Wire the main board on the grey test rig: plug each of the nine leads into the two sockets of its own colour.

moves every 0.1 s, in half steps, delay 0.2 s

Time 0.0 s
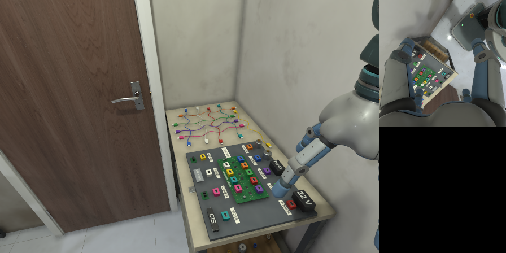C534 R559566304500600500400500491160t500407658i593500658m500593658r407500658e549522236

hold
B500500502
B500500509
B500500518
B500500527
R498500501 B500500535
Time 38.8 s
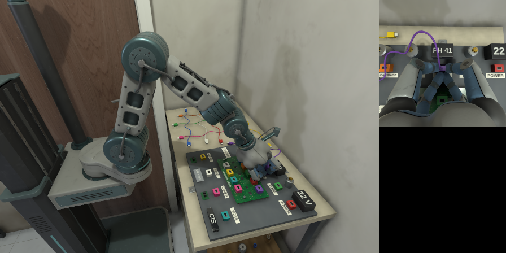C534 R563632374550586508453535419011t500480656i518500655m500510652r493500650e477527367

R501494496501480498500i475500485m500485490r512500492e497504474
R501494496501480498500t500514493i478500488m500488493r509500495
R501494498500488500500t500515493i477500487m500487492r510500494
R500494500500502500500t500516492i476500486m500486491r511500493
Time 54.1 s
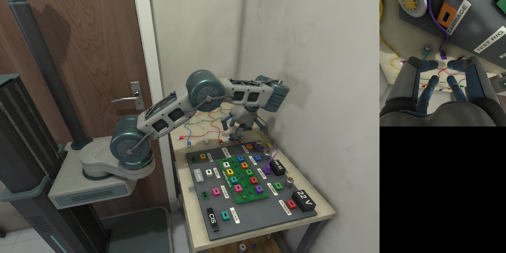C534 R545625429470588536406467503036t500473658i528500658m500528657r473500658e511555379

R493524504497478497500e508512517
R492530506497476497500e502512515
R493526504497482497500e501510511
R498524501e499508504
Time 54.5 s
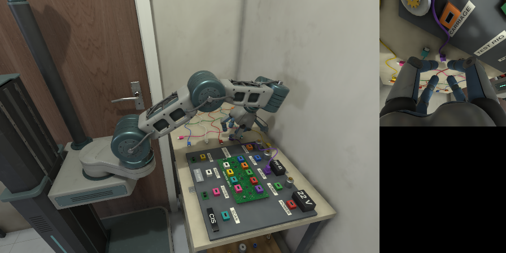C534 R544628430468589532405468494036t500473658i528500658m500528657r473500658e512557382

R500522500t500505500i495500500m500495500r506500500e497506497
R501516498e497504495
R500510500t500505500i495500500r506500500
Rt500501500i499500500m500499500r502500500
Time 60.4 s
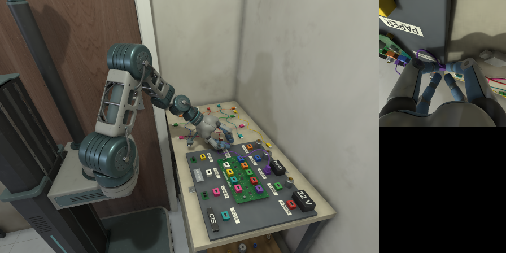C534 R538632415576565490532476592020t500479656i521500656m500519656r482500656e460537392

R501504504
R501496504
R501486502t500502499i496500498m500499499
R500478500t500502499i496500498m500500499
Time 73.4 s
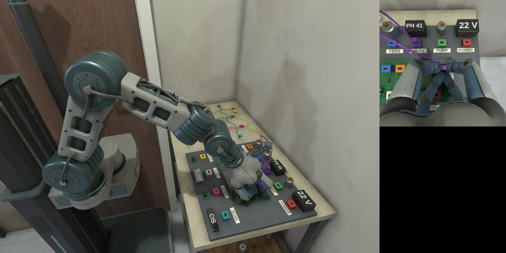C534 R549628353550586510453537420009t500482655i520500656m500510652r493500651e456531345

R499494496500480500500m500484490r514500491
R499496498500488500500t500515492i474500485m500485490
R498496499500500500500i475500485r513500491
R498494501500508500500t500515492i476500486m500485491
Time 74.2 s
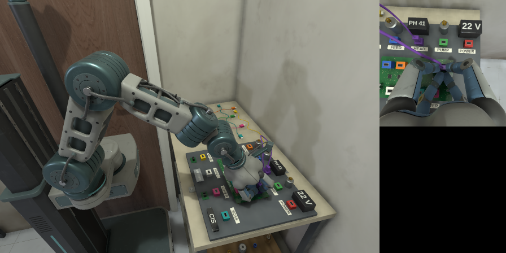C534 R549628352549586513458536417011t500481656i520500656m500511652r493500652e457532344

R498502501500504500500
R498508501500508500500
R498512501500510500500
R498516501499508502500
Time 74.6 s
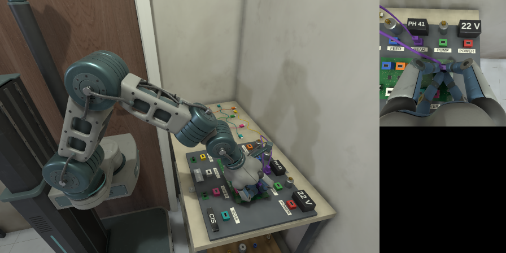C534 R549628353550586511456537418010t500481655i520500656m500511652r493500652e457532344

R498516501
R498514499t500513493m500486491r512500492
R498510499
R498504499t500510495i481500490m500489493r509500494
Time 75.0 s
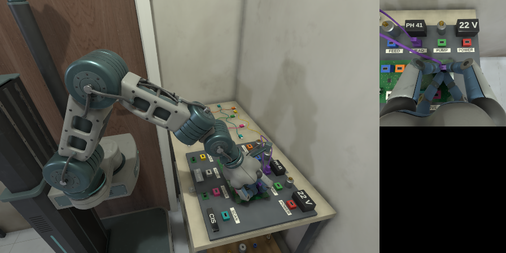C534 R549628353551585510454537419010t500482655i520500656m500511652r493500651e457531345

Rt500504499i493500497m500496498r503500498
R498504499t500499500i501500500m500501500r499500500
Rt500498500i502500500m500502500r498500500
hold
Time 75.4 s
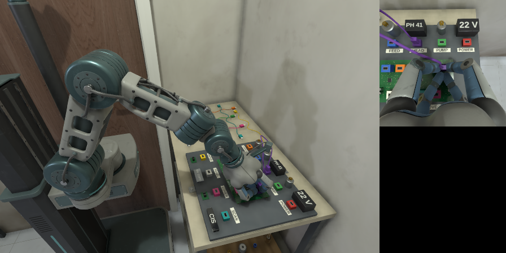C534 R549628353550586510453536419014t500480656i523500657m500513653r491500652e457531345

hold
R500498500t500500499i500500499m500500499
R494482498
R486464498500498500500t500498500i502500500m500502500r498500500
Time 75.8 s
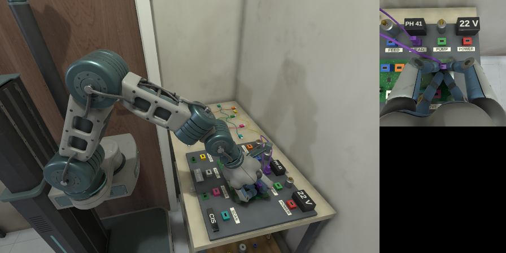C534 R549628353550586510453536419017t500478655i524500656m500514653r490500652e457531345

R476452497t500497500i502500500
R470450504496496501500m500505501r492500501
R469454529484486506500t500498502i502500501m500508503r489500504
R469458560472474511500t500498502m500509503r488500504
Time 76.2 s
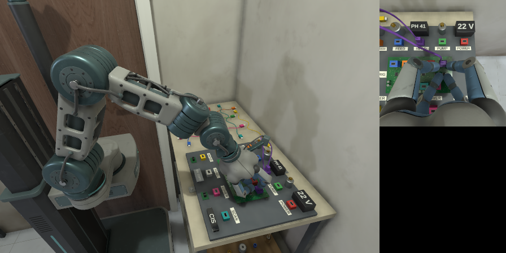C534 R543619353549587509455534417023t500476655i526500656m500517653r486500653e449528345

R468460585460462516500t500498502m500508503r490500504
R467464597455456521500m500505502
R465472604454452525500t500499500i501500500r496500501
R463482610455450527500t500499500m500502501e539508561
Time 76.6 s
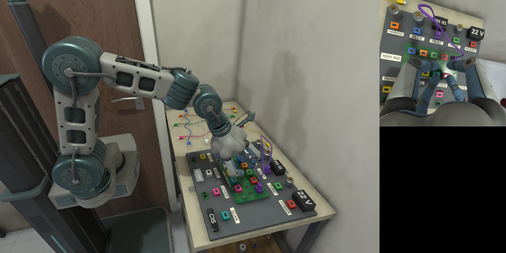C534 R537611367540591498475509404032t500474657i527500657m500525656r475500657e446525352

R465490611457450529500
R463494612458448532500
R469498614459448534500
R467504613461450535500
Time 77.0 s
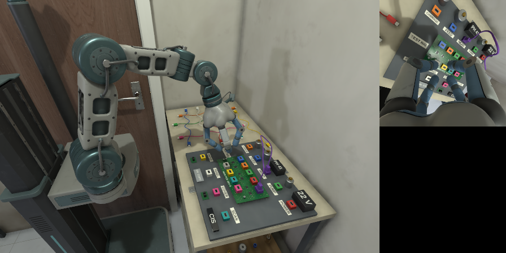C534 R528608389526595481512477403035t500473657i528500657m500527657r473500657e455526366

R466522609467452537500
R470542602470456535500
R475558591474462534500
R478562579479466532500
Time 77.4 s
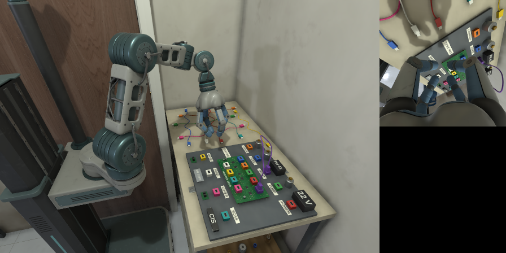C534 R521612410512593464551463422035t500473657i528500657m500527657r473500657e468530390

R482556564485472525500
R487544548488478520500
R492526529495488511500
R497510510499496504500
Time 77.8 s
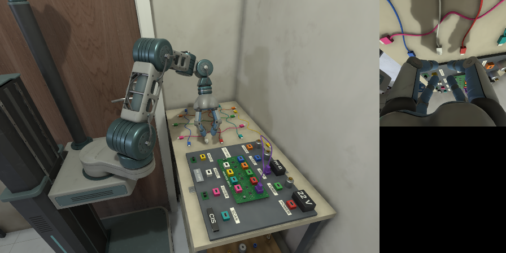C534 R517624424503589454572466440035t500473657i528500657m500527657r473500657e474537410

hold
hold
hold
hold
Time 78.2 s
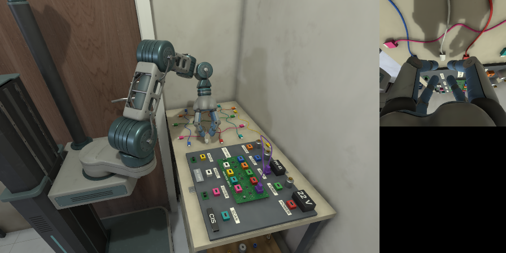C534 R516625425503588453574467442035t500473657i528500657m500527657r473500657e475538411

R500506500487502501500
R499512502473502499500
R500518506467502499500
R498516501467502499500
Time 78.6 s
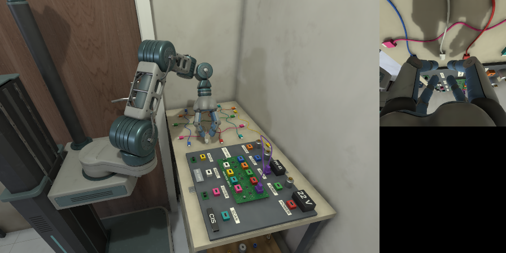C534 R516626425502582443573460445035t500473657i528500657m500527657r473500657e476540419

R498518499471502498500
R498520501475500499500e507524572
R498520501e505514543
R498520499494500498500t500504500i496500500m500496500r504500500e502506517
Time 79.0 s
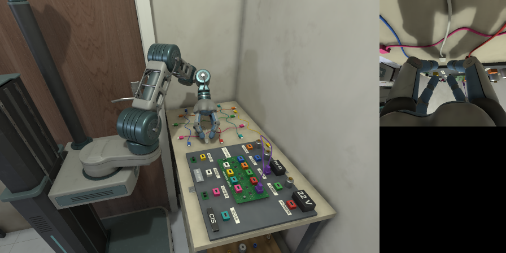C534 R516629425502571430572451452035t500473657i528500657m500527657r473500657e479546436

R501516498
R500514500t500504500i496500500m500495500
Rt500504500i496500500m500496500r504500500
R501506498t500501500i498500499m500497499r502500499
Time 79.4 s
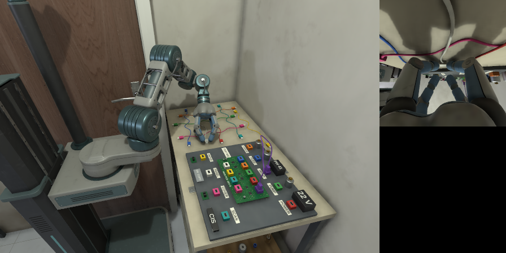C534 R516633425502569428572449453027t500477657i523500657m500524657r477500657e479548439

R502506499t500501499i498500499m500497498r503500499
hold
R502506499
hold
hold
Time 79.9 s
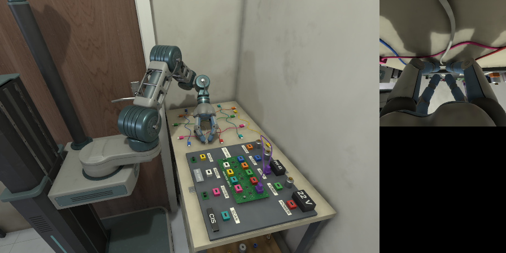C534 R516633425503569428572449453021t500479656i521500656m500519655r480500656e479548439

R501502498
hold
R501500498
R500498500
R500496500
R500492500
R501490498t500501500
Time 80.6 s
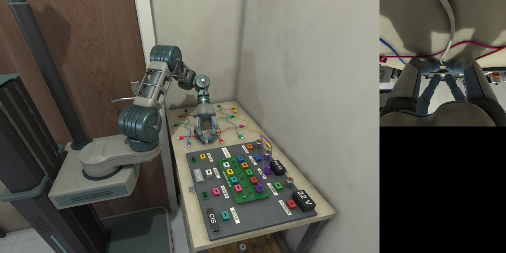C534 R516633425502569428572449453022t500478656i522500656m500519655r480500656e479548439

R500488500
R500484500
R500482500
R500482500
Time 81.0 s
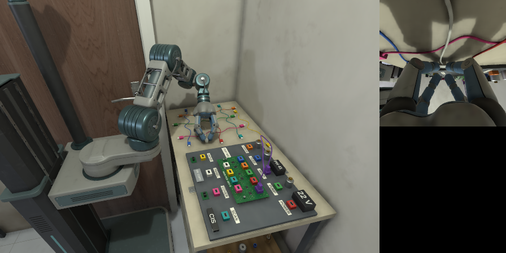C534 R516630425502569428572449453022t500478657i522500656m500519655r480500656e479546439

R500488500
hold
hold
hold
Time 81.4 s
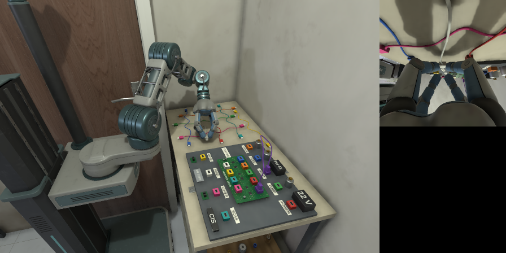C534 R516628425502569428572449453022t500478657i522500656m500519655r480500656e478545439

R495486488516512480500
R487472478532524459500
R480464466542532453500
R481468472544534454500
R484470477545536456500e447444355
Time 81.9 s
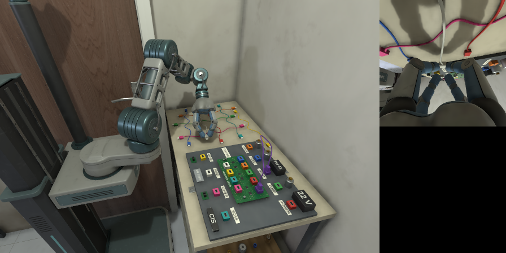C534 R514624421510580441552445435022t500478657i522500656m500519655r480500656e472536419

R484470475546538461500
R486472475549540466500
R487476478547542473500
R489488478533548495500
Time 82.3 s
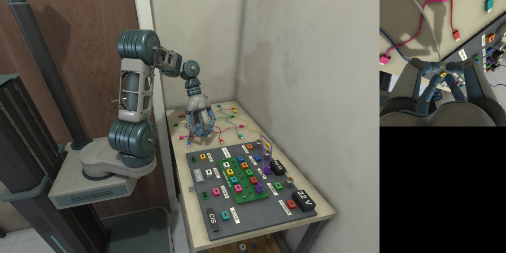C534 R511618417523591466517462409022t500478657i522500656m500519655r480500656e462526390

R494502484516550517500
R499514489504548530500
R500516492497542534500
R501516490490540537500
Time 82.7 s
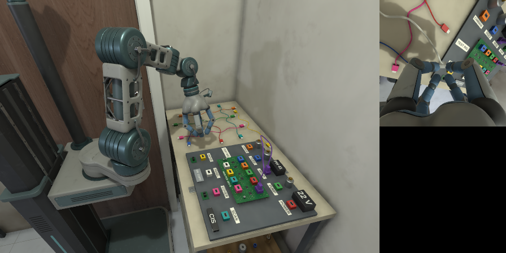C534 R509617414511596474489476404022t500478657i522500656m500519655r480500656e462526382

R502518492488538536500
R502520492484538535500
R502520492482538534500
R502520492478536533500
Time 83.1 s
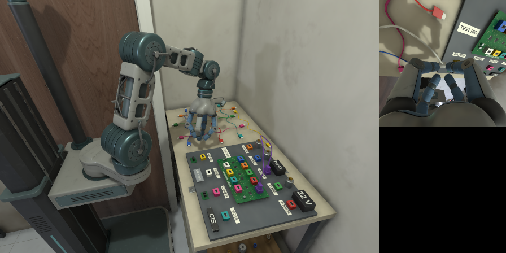C534 R508621412475591468467460414022t500478657i522500656m500519655r480500656e476532390

R503520490476536533500e579530543
R503522490474534534500e580528555
R503524497473530532500e571538557
R501524496482518520500e545534539
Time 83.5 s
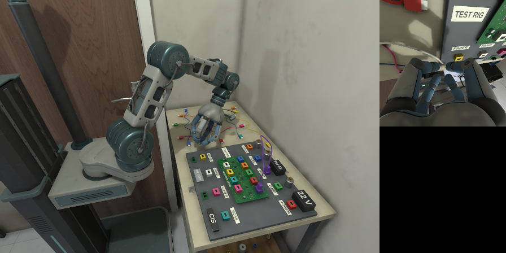C534 R508625410445575463460438433022t500478657i522500656m500519655r480500656e492539400

R499524496
R499520498
R500516500501500498500
hold
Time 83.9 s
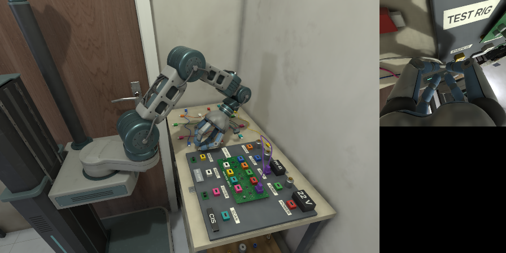C534 R508630410436567462461429442022t500478657i522500656m500519655r480500656e499544406

hold
R500502500
hold
hold
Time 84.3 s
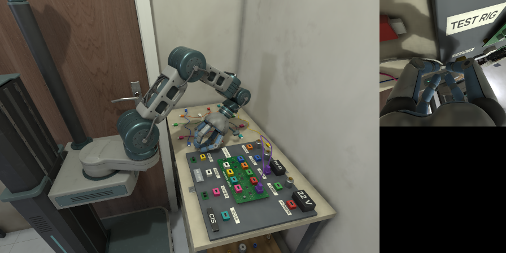C534 R508631410436567463460429442022t500479656i522500656m500519655r480500656e499544406

R500508500
R500514500e504504516
R499518502t500501500i497499499m500499500r501500499
R499518502i496500499m500498500r502500499
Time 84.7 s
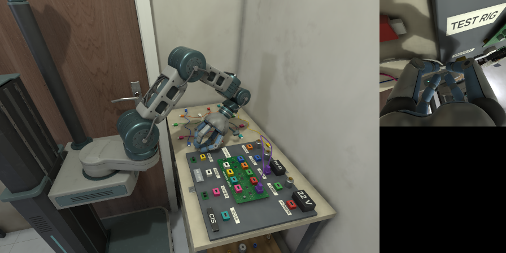C534 R508632409436567463460429442021t500479656i522500656m500519655r480500656e499544407

R500514500t500502499
R502508499
R502502499
R502494499
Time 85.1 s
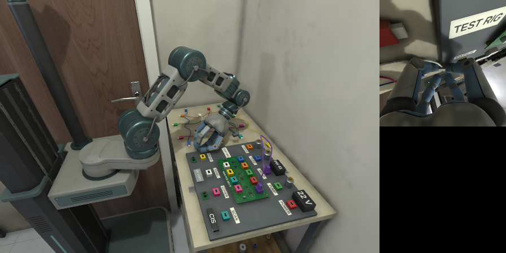C534 R508632410436567462460429442021t500478657i519500654m500518655r481500655e499545408

R501484498
R500478500t500503499i499500500m500501500
R500476500i499500500r499500501
R500478500
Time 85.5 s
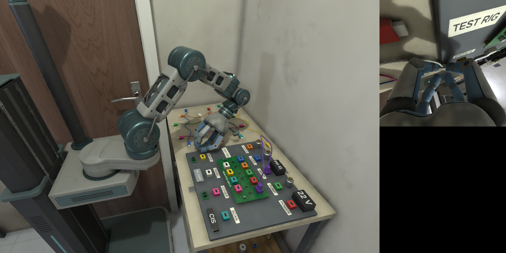C534 R508629410436567463460429441021t500477657i520500656m500517655r482500655e498544407

R501486498
hold
hold
hold
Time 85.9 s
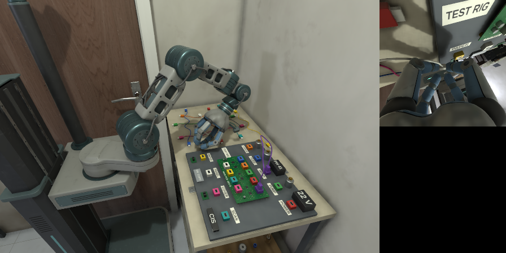C534 R508626410436567463460430441021t500478657i521500657m500518655r481500656e497543405

Rt500504499i495500498m500497499r503500498
Rt500505498i494500497m500496498r505500497
Ri493500497r505500498
Rt500505498m500497499
hold
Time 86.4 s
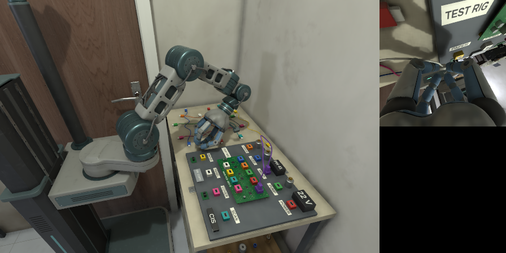C534 R508626410436567463460429441018t500479657i521500656m500515654r484500654e497543406

hold
R498480499508500486500
R497460497517498469500
R494450498519498462500t500506498i493500497m500499500r501500500
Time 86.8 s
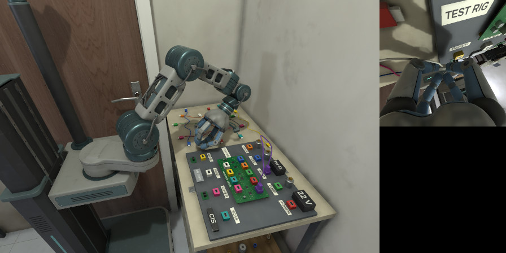C534 R508625410438570464458432440016t500479657i520500656m500514654r486500654e495540405

R497450497519496462500t500507497i491500496m500497498r503500498
R499450496519496462500t500505498i494500498m500501500r500500499
R499448498519496462500m500501500r499500500
R499448498518496464500
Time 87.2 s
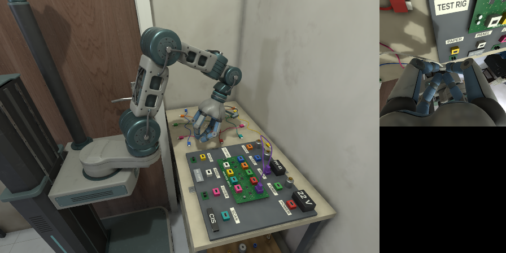C534 R508615409461589475444456430014t500479657i520500656m500512653r487500653e476526396

R501450498518496464500
R499452498518496464500
R499452498516496463500e415502433
R501452498516496463500
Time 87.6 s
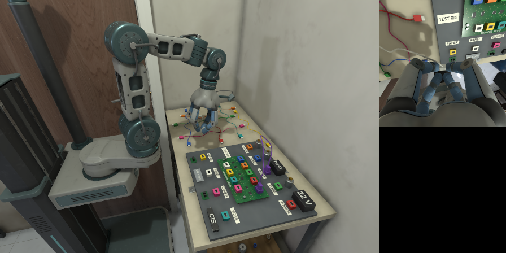C534 R509604409491599489437486424016t500479657i521500657m500514653r486500653e456522383

R503452497517496461500
R504454493517494461500
R507458481516494463500
R519474453511494468500
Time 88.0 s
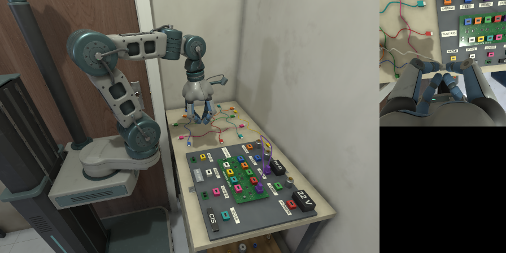C534 R510594408520598502440514421016t500479657i521500657m500514653r486500653e440526369

R531496426506494472500
R534526416502496478500
R533552420501496480500i492500497m500499500r501500500
R527570433500496484500t500506497i490500496m500497499r503500499
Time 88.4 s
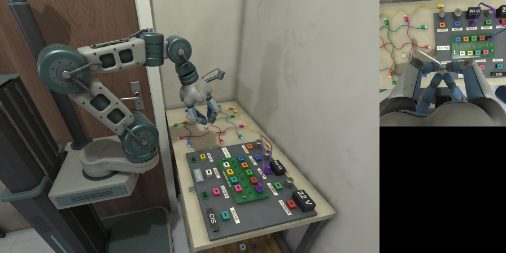C534 R516594396536593507446527420016t500479657i521500657m500514653r486500653e428531360

R524578444502496486500t500508496i488500494m500495497r506500497e502482478
R518576457501496488500t500510496i486500493m500493497r507500497e532466451
R512574466500498492500t500511495i485500492m500493496r507500496e547464451
R506568477500498494500i484500492m500493496r507500496e547472473
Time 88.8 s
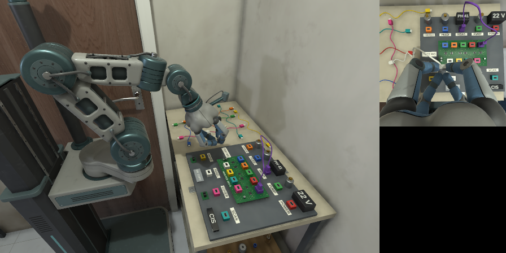C534 R522609384545589509452533419013t500479656i520500656m500511652r489500652e428527355

R507562483502498494500e544482491
R506546487e534490499
R502524494501500498500
R500506500t500509496i488500494m500497498r503500498
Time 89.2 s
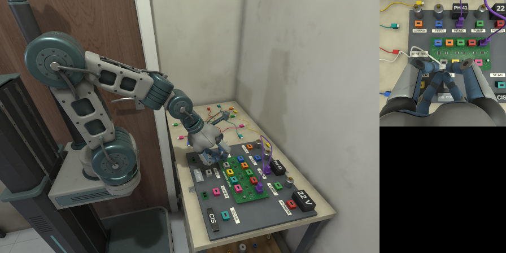C534 R523621379549587510454535419011t500479656i519500656m500510652r490500652e437523352

Rt500505498i494500497m500502501r498500501
Rt500504498i496500498m500504502r496500502
hold
Ri494500498
